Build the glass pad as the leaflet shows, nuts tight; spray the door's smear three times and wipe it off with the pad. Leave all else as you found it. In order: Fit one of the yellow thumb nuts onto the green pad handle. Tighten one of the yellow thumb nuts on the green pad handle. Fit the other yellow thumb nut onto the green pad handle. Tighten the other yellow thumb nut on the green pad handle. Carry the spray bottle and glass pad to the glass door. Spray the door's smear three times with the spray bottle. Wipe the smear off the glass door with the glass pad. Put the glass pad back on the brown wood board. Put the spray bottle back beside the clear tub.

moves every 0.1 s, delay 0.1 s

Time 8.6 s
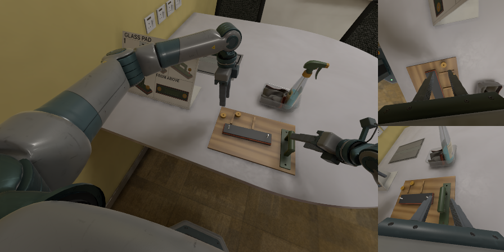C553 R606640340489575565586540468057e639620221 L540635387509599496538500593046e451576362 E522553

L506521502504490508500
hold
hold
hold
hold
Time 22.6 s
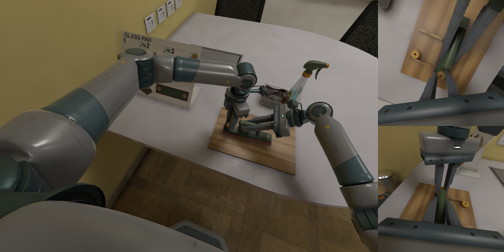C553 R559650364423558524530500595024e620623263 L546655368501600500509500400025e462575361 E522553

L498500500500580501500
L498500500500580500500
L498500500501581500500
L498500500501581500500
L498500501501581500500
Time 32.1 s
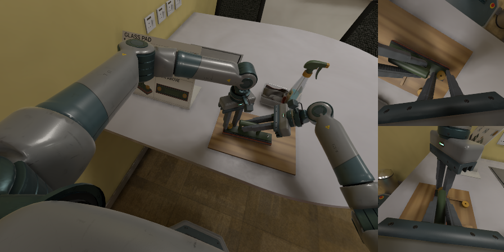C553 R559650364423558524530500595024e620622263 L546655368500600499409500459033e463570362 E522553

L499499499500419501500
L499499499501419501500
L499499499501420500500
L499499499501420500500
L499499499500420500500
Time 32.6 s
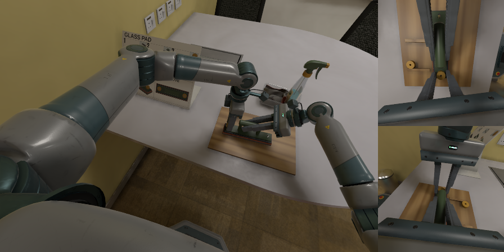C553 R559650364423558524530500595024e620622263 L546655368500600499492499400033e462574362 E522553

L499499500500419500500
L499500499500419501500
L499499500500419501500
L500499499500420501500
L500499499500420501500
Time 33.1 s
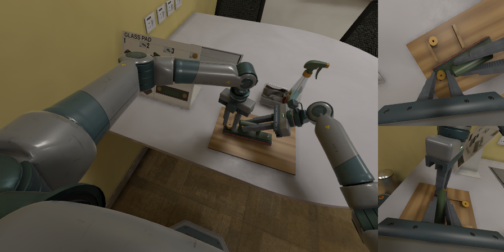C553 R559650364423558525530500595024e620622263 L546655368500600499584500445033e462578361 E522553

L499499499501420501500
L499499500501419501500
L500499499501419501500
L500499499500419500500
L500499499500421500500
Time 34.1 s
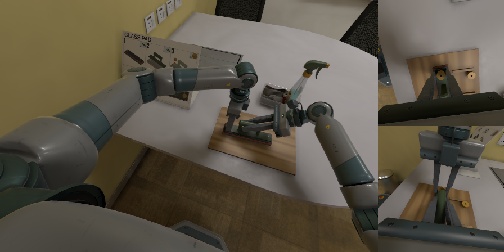C553 R559650364423558524530500595024e620622263 L546655368500600499533501594033e462588357 E522553

hold
L499499500500513500467
L499499500500527499500
L499499500500547499500
L499499499500562499500
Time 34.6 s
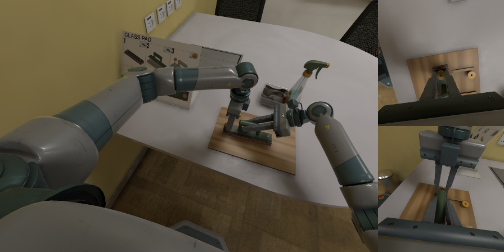C553 R559650364423558525530500595024e620622263 L546655368500600499541501591026e462588358 E522553

L499499499500573499500
L499499499500578499500
L499499499500580499500
L499499499500580499500e502482505
L499499499500580499500
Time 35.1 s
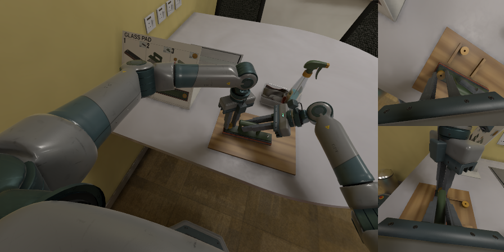C553 R559650364423558525530500595024e620623263 L546655368500600499597500524025e462583359 E522553

L499499499500581499500
L499499499500581499500
L499499499500581499500
L499499499500580499500
L499499499499580499500
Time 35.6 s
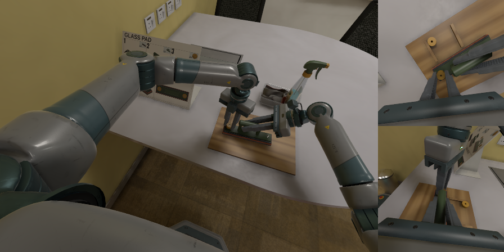C553 R559650364423558525530500595024e620623263 L546655368499600500567500426025e462577361 E522553

L499499499499580499500
L499499499499581499500
L499500499499581499500
L499500499499581499500
L499500499499580499500
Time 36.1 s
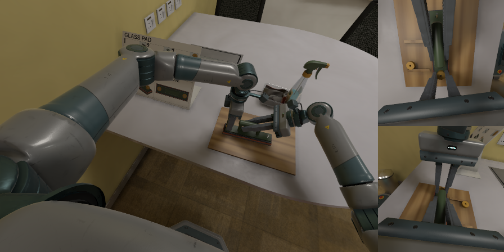C553 R559650364423558524530500595024e620623263 L546655368500600500468500405025e462573362 E522553

L499500499499580500500
L499500499499580500500
L499500499499581500500
L499500499499581500500
L499500499500581500500
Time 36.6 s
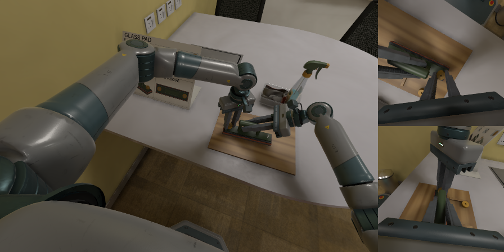C553 R559650364423558524530500595024e620623263 L546655368500600500402500483025e463570362 E522553

L499500499500581500500
L499500499500581500500
L499500499500579500500
L499500499500561500500
L499500499500538500500
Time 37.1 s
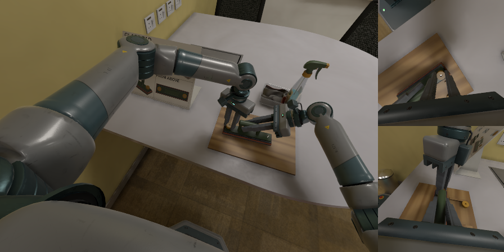C553 R559650364423558524530500595024e620623263 L546655368501600500438500578025e463567363 E522553

hold
hold
hold
hold
L499500499500487501510
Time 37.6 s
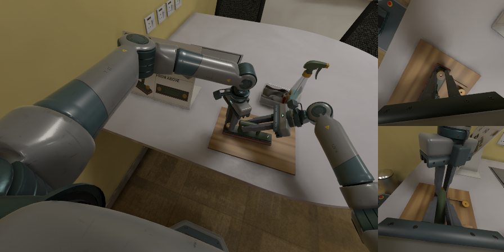C553 R559650364423558525530500595024e620623263 L546655368501600500467500594025e463567363 E522553

L499500499500473501508
L499499499500453501500
L499498499500437500500
L499498499500427500500
L499498500500422500500
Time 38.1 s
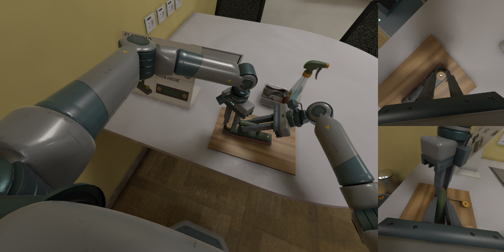C553 R559650364423558525530500595024e620623263 L546655368500600500433500575033e464568363 E522553

L500499500500420500500e501505499
L500499500500420500500
L499499499500420500500
L499499499500420500500
L499499499500419501500
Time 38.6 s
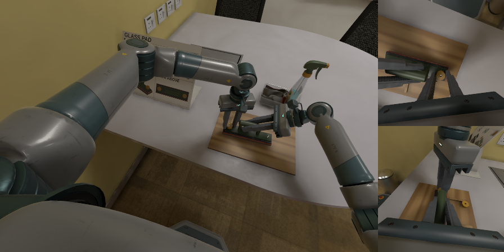C553 R559650364423558525530500595024e620623263 L546655368500600499402500480033e463570362 E522553

L499499499500419501500
L500499500500419501500
L499499500500420500500
L499499499500420500500
L499499499501420500500
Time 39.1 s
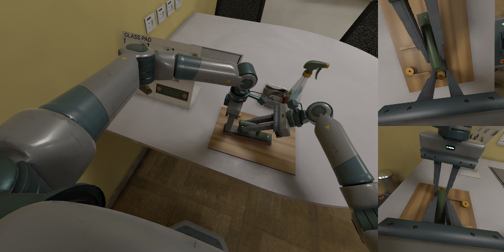C553 R559650364423558524530500595024e620623263 L546655368500600499471499404033e462573362 E522553

L499499499501419501500
L499499500500419501500
L499500499500419501500
L500500499500420500500
L500499499501420501500
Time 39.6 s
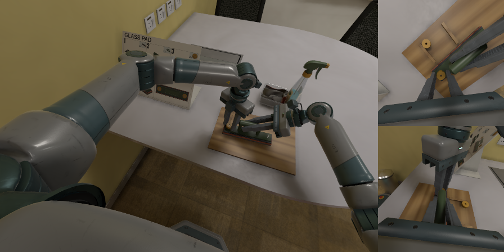C553 R559650364423558525530500595024e620623263 L546655368500600499570499429033e462578361 E522553

L500499499500420501500
L499499499500419501500
L499499500500419500500
L499499499501419501500
L499499500501420501500
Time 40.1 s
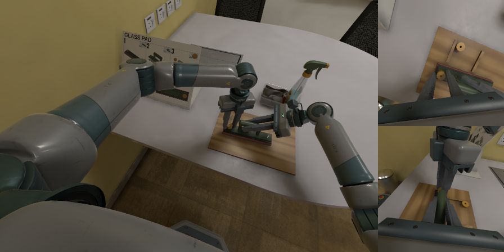C553 R559650364423558525530500595024e620623263 L546655368500600499596500527033e461583359 E522553

L500499499500421501500e503513495
L500499499500439500500
L499499499500462500500
hold
hold
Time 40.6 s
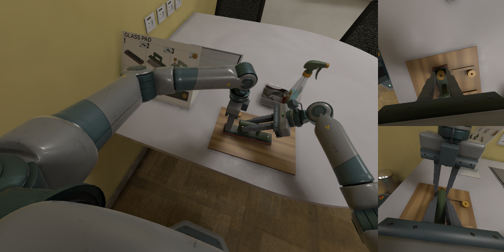C553 R559650364423558524530500595024e620623263 L546655368500600499537501593033e461587358 E522553

hold
hold
L500499499500512500467
L500499499500527500500
L500499499500547500500
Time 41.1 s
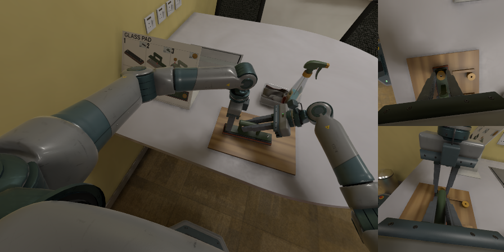C553 R559650364423558524530500595024e620623263 L546655368500600499534501594031e461588358 E522553

L500499499500563500500
L500499499500573499500
L500499499500578499500
L499499499500579499500
L499499499500580499500
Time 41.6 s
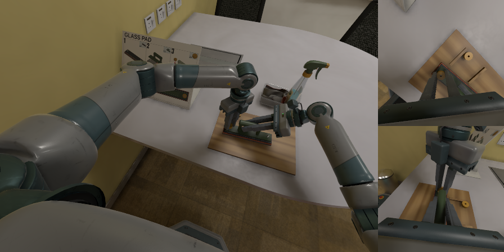C553 R559650364423558525530500595024e620623263 L546655368500600499590501543025e462583359 E522553

L499499499500580499500
L499499499500581499500
L499499499499581499500
L499499499499581499500
L499499499499580499500
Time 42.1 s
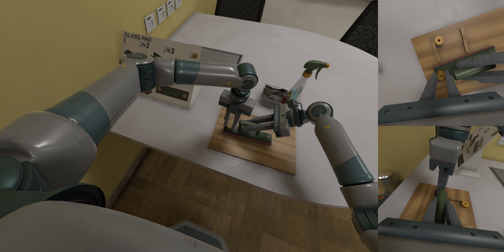C553 R559650364423558524530500595024e620623263 L546655368499600500581500442025e462578361 E522553

L499499499499580499500
L499499499499580499500
L499500499499581499500
L499500499499581499500
L499500499499581499500
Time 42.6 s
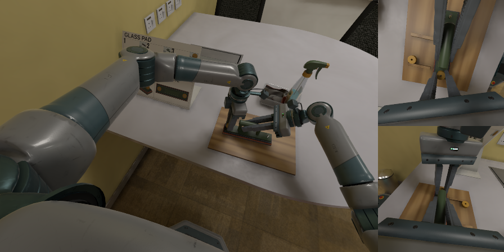C553 R559650364423558525530500595024e620623263 L546655368500600500489500401025e463574362 E522553

L499500499499580499500
L499500499499580500500
L499500499499580500500
L499500499499581500500
L499500499500581500500
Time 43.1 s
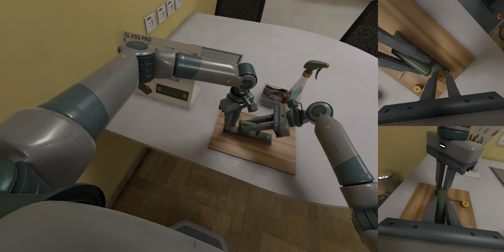C553 R559650364423558524530500595024e620623263 L546655368500600500407500462025e463571362 E522553

L499500499500581500500
L499500499500581500500
L499500499500580500500
L499500499500579500500
L499500499500561500500
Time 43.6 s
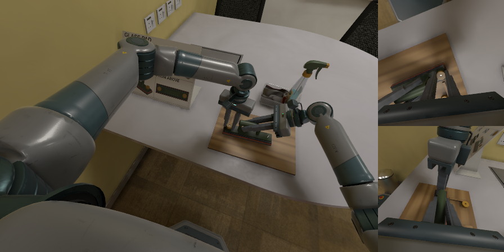C553 R559650364423558525530500595024e620623263 L546655368500600500423501563025e463568363 E522553

L499500499500538500500
hold
hold
hold
hold
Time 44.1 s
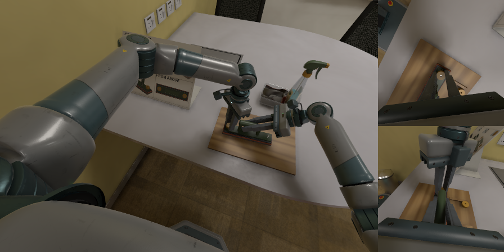C553 R559650364423558525530500595024e620623263 L546655368500600500466500594025e463567363 E522553

L499499499500488500510
L499499499500473500508e503499500
L500499500500453500500
L500499500500437501500
L500499499500427501500
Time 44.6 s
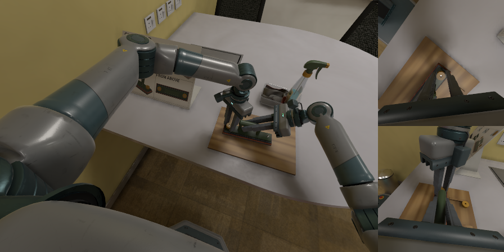C553 R559650364423558525530500595024e620622263 L546655368500600500447500585033e463567363 E522553

L500499499500422500500
L500499499500420500500
L499499499500420500500
L499499500500420500500
L500498500500420500500
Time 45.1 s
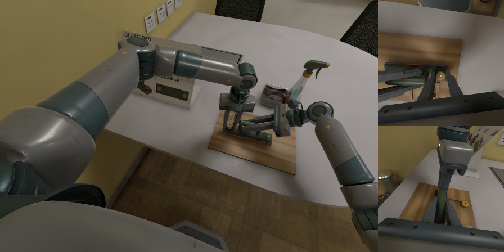C553 R560649364423558525530500595024e620622263 L546655368500600499400500501033e463569362 E522553

L500499500500419501500
L499499499500419501500
L499499499500419501500
L499499499501420500500
L499499499501420500500
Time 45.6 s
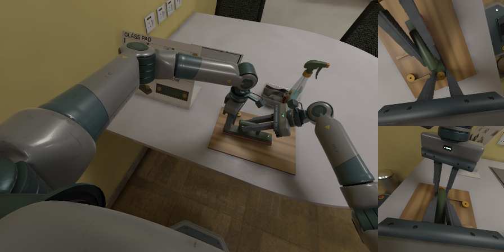C553 R559649364423558524530500595024e620622263 L546655368500600499451499413033e463572362 E522553

L499499499500420500500
L499499500500419500500
L499499500500419501500
L499500499500419501500
L499500499500420501500
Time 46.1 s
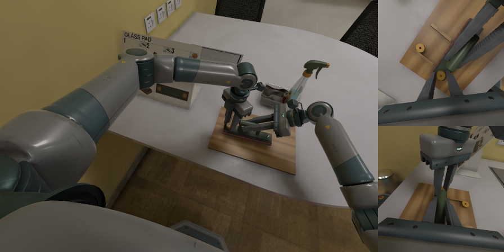C553 R559649364423558524530500595024e620622263 L546655368500600499553499415033e462576361 E522553

L500499499501420501500
L500499499501420501500
L499499499501419501500
L500499500501419500500
L500499499500419500500
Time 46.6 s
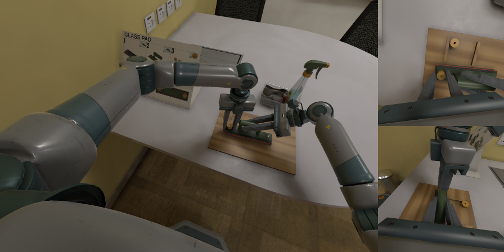C553 R560649364423558525530500595024e620622263 L546655368500600499600500506032e462581360 E522553

L499499499500420500500e502512495
L499499499500421500500
L499499499500439501500
L499499499500462501500
hold
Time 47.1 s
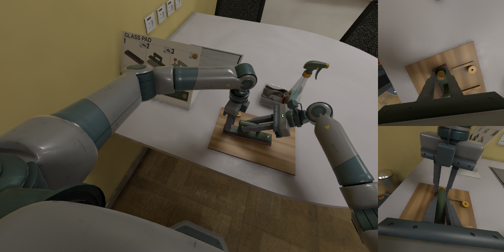C553 R559650364423558524530500595024e620623263 L546656368500600499546500589033e461587358 E522553

hold
hold
hold
L500499500500512499467
L500499500500527499500
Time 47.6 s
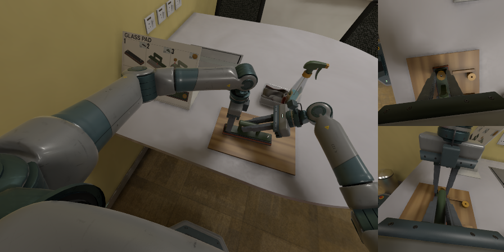C553 R559650364423558524530500595024e620623263 L546656368500600499532501595033e462588358 E522553

L499499500500547499500
L499499499500563500500
L499499499500573500500
L499499499500578499500
L499499499500579499500
